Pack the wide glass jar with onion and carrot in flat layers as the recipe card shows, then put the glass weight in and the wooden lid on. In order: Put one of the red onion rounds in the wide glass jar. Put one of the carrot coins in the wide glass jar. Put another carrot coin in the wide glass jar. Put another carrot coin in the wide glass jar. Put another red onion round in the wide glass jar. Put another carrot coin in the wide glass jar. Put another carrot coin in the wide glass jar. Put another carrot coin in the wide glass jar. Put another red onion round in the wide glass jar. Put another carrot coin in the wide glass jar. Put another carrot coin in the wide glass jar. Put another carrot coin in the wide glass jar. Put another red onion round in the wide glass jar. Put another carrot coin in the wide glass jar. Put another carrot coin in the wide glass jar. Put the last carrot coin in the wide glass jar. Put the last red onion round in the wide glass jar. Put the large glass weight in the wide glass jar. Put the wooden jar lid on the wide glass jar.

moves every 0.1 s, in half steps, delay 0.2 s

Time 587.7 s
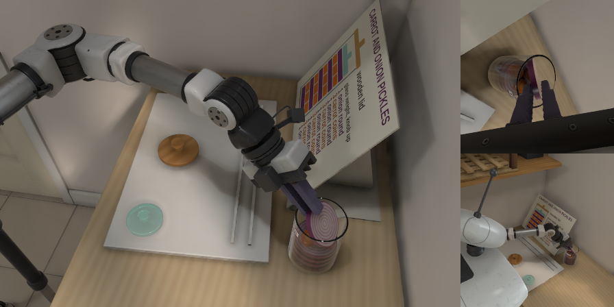C549 R536644348557574465564433461015e424608415

R461458501517500529500
R418464515512500521500
R385490525513500522500
R370518525515500524500
R363532525517500525500
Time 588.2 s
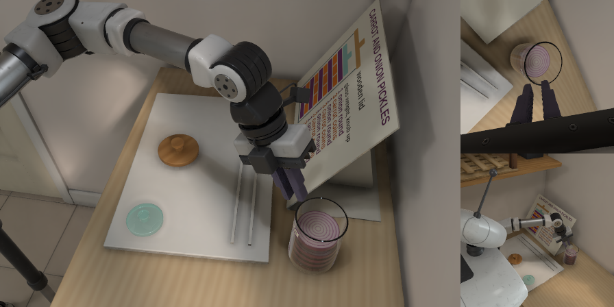C549 R525636349537590477577456453015e428594410

R363534527516500527500
R363534527516500527500
R363536527516500527500
R363538527516500527500
R370542525513500524500e434494512
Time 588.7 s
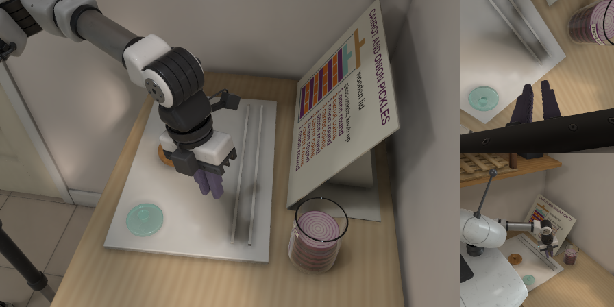C549 R490643356517598490584481449015e410586417

R382548521510500520500e436502513
R405552517507500515500e449510511
R436550511
R466538505
R487520502
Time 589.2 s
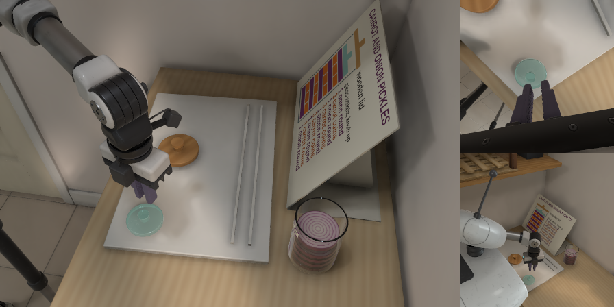C549 R461654361500600500585500448015e393584420

hold
hold
hold
R500510500500500500528
R500522500
R501528498
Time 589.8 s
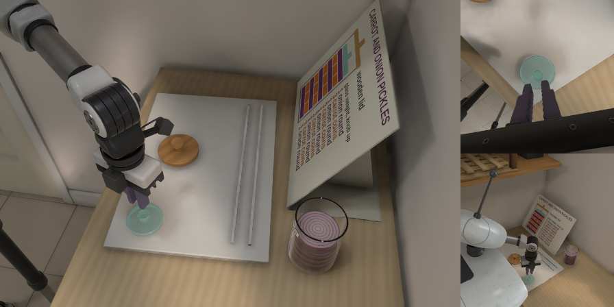C549 R458659362500600500585500448015e390587421

R501528498
R500528500
R502528501
R500534500
R500538500
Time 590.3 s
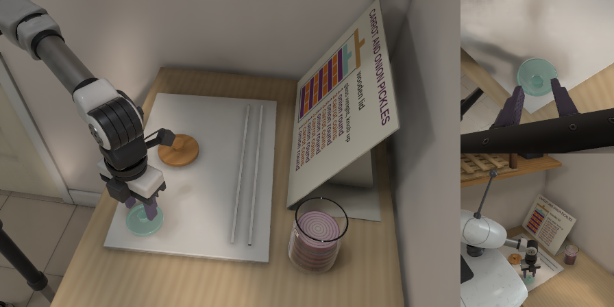C549 R458666362500600500585500448043e392590422

R500528500
hold
hold
hold
R500500500500500500472
hold
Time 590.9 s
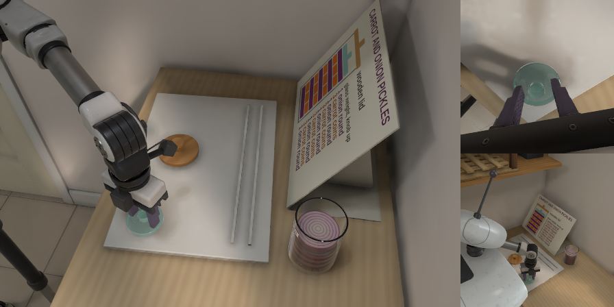C549 R459672362500600500585500448043e393592422

hold
hold
hold
hold
R500484500
R500456500
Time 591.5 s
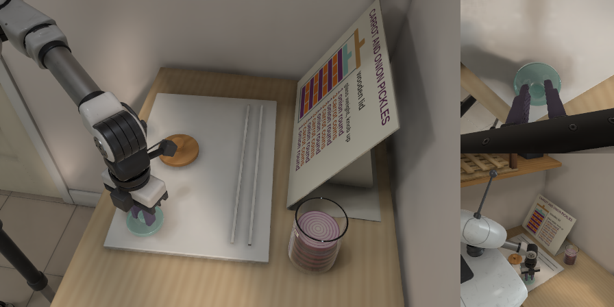C549 R459672362500600500585500448023e393592422

R516430497500504500500
R541416493500510500500
R571422485500518500500
R597440479500524500500
R613454477500528500500e602500471
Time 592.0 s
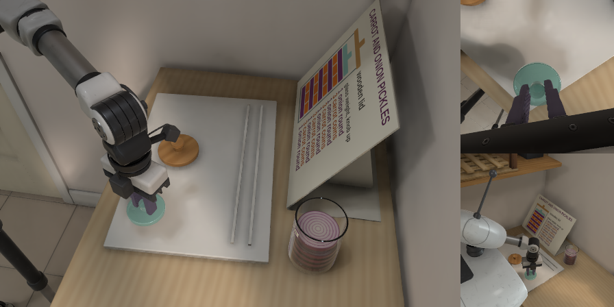C549 R462659361500600500584500445023e394586420

R619460477500530500500
R617462476499530497500
R617460476501530498500
R617462476501530498500
R617464476501528498500
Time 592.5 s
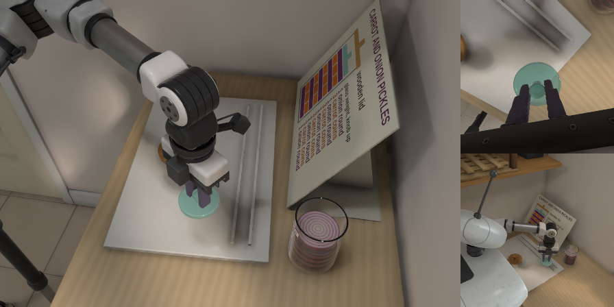C549 R493645355499600499566500424023e424585410

R614472477501522498500
R611482480501516496500
R607492481501510496500
R602500481
R588504485
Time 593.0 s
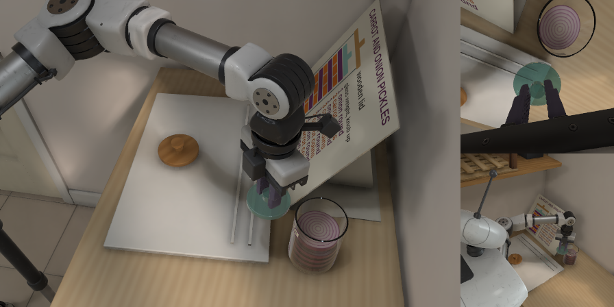C549 R522639349499600500549500413023e446586393

R568506488501500498500
R543504492
R520502499
R506500502
hold
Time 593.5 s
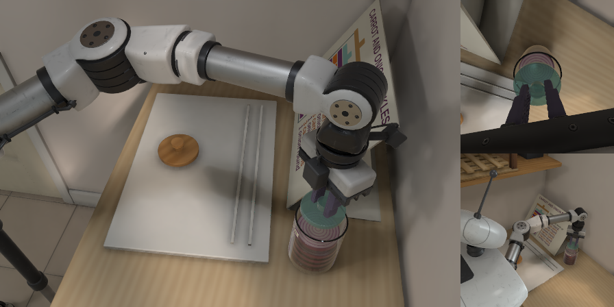C549 R539640345499600500548500412023e456589380

hold
R497524501
R497550501498500499500
R497562501
R499558502
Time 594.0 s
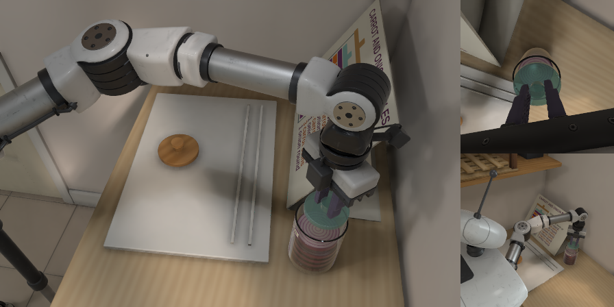C549 R540641345500600500548500412023e456590380

R498544499
R500528500
R500512500
hold
hold
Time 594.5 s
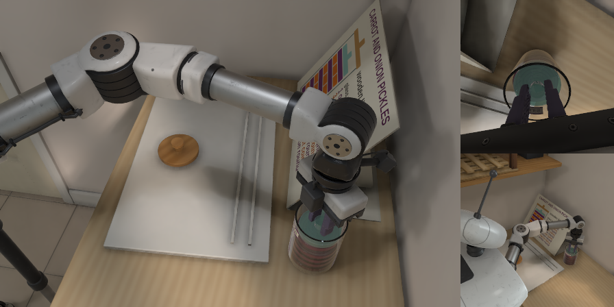C549 R540654345500600500548500412023e456596383

hold
hold
R500502500500500500510
hold
hold
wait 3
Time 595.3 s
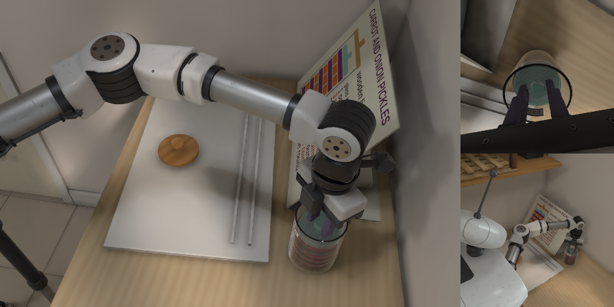C549 R540655346500600500548500412033e456596383

R500482500
R500448500
R485430514
R456434539
R430458564
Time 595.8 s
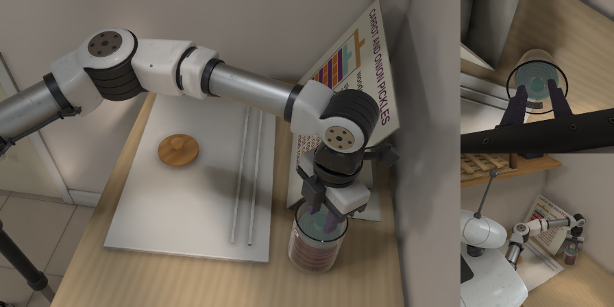C549 R539648346500600500548500412033e456594383

R413486582
R405506587501500503500
R402514590e404504584
R402514588
R402516590
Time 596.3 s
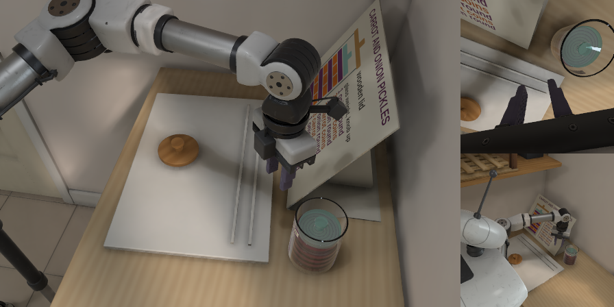C549 R520642364500600500548500412033e439587400

R402516588
R402518588
R402518588
R404516589
R410522585
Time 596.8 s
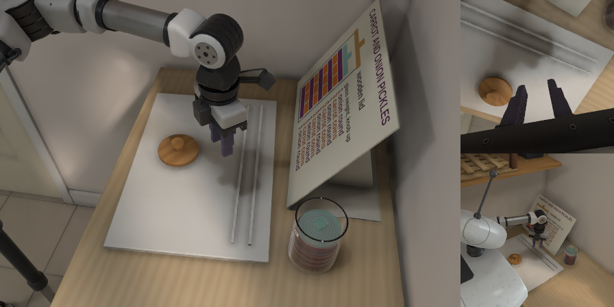C549 R492646389501600500548500412033e405589419

R417536577
R433544561
R455546541
R477536522
hold
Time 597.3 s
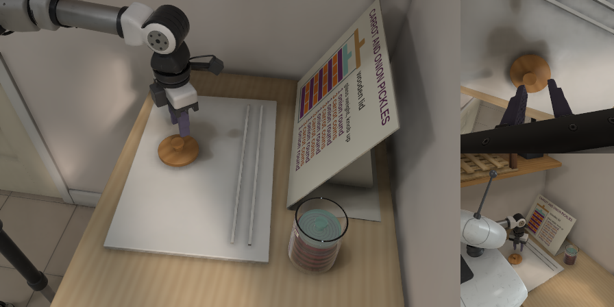C549 R474653406501600500548499412033e385593423

hold
hold
R499514502500500500515
R497530501
R497538501
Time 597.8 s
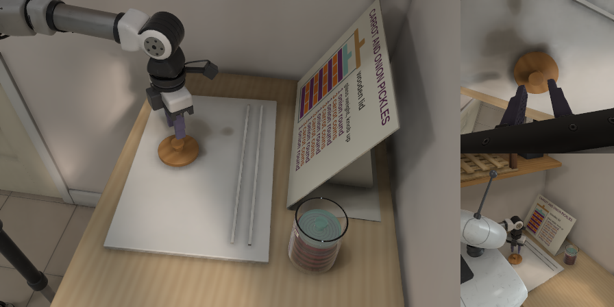C549 R472657408500600500548500412033e382595423

R497538501
R497544501
R498548499
R500534500
hold
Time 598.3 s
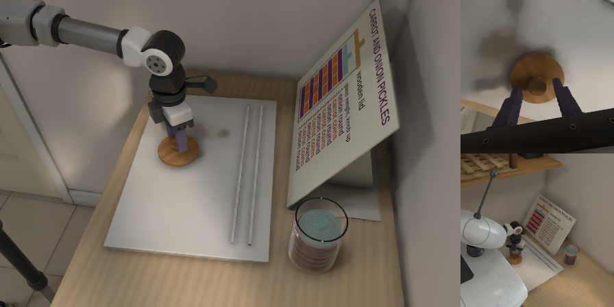C549 R471668408500600500548500412048e381600424

hold
hold
R500500500500500500472
hold
hold
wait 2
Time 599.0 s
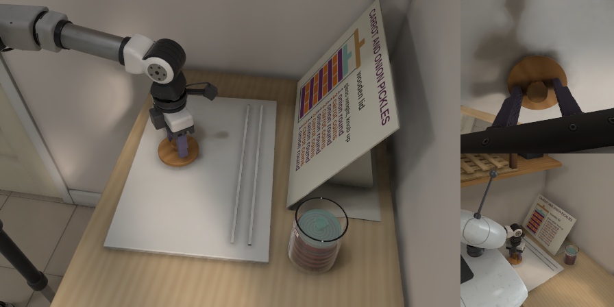C549 R471671408500600500548500412048e381602424

hold
R500482500
R503450499e501484498
R515424486
R536414464
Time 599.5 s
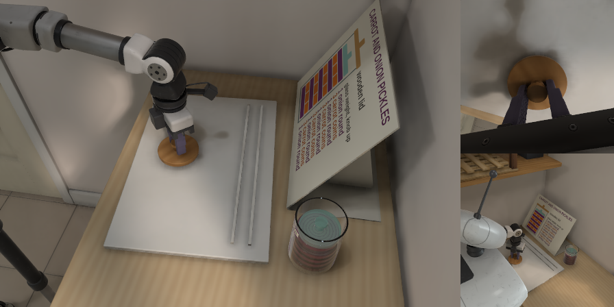C549 R471668408500600500548500412029e381600424

R560424439
R579442422
R589456413
R592460410
R590460409
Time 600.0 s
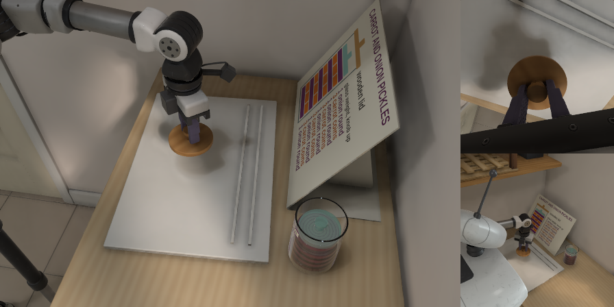C549 R483651397500600500548500412029e395592422

R592460410
R591460412
R591462412
R589468413
R585476416
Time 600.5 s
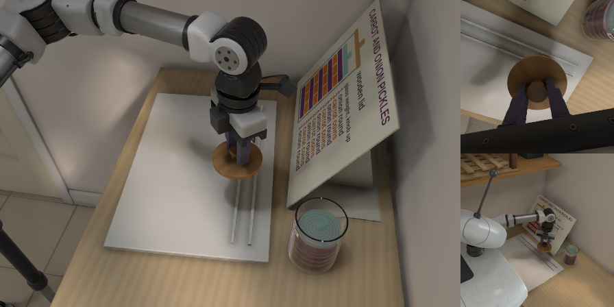C549 R509639371499600500548500412029e429585407

R582488421
R578500424
R569506433
R555506447
R535504468
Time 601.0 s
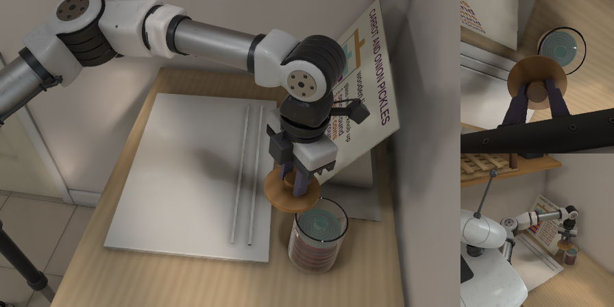C549 R529636352499600500548501412029e447585391

R515502486
hold
hold
hold
hold
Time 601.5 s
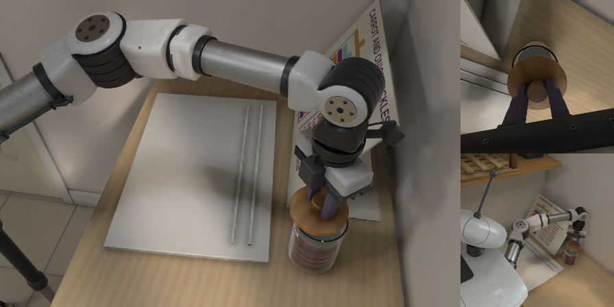C549 R537637344499600500548501412029e454587382

R513522507
R521542512499500497500
R517542511
R506524506
R501512503
R500512500
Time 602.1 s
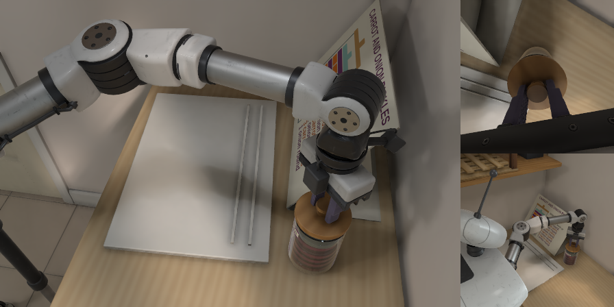C549 R540644346500600500548500412029e456590382

hold
R500504500
hold
hold
R500500500
hold
hold
hold
R500500500500500500531
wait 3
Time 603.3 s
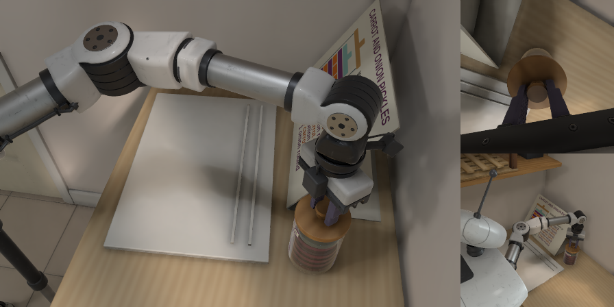C549 R540645346500600500548500412029e456591382

hold
hold
hold
hold
R500492500
R500468500
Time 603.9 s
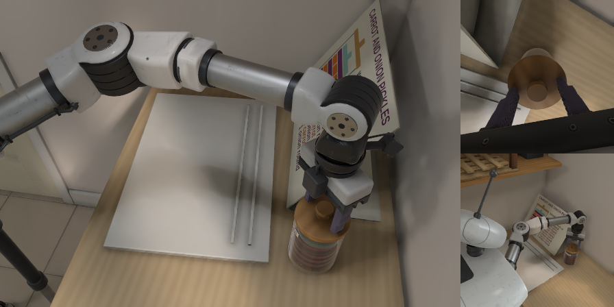C549 R540645346500600500548500412060e456591382

R496446501
R480432503
R461430507
R441440511
R434454512501500503500
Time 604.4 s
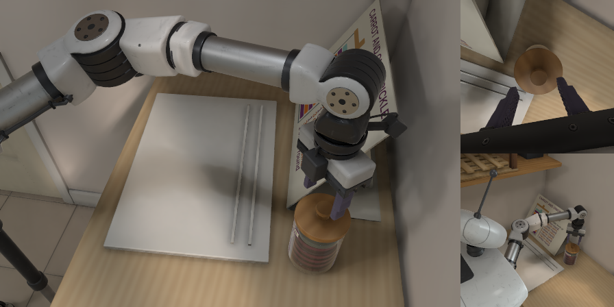C549 R537633346501600500548499412060e454586382

R442466509
R460478505
R480490503
hold
hold
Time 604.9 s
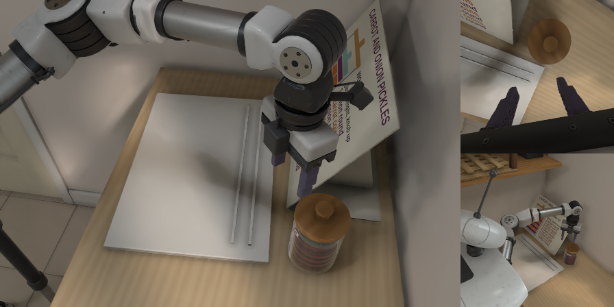C549 R524623348500600500548500412060e444578390

hold
hold
hold
hold
hold
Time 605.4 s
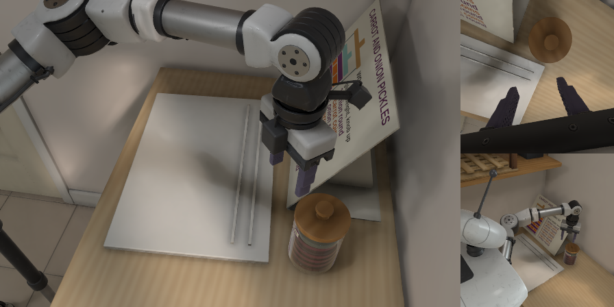C549 R524623348500600500548500412060e444578391

hold
hold
hold
hold
hold
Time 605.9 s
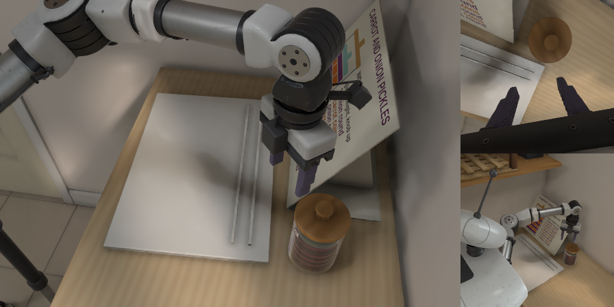C549 R524623348500600500548500412060e444578391

done
